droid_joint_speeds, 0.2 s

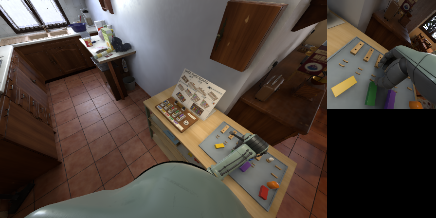R joints 42 18 106 4 -87 -4, 537 -363 904, 0 1 -100, 80 -59 -1, 39, tips 19 27 149, 31 85 150, 8 85 150, -14 48 80. Torso joints 637. Base. Camera 104 24 1614, 62 21 -76, 32 -95 0

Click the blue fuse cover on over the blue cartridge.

[0.20, 0.14, -0.28, -0.34, 0.14, 0.43, 0.66, 0.000, 0.000, 0.000, 0.000, 0.000, 0.000, 0.000, 0.000, 0.000, 0.000, 0.000, 0.000, 0.000, 0.000, 0.000, 0.00]
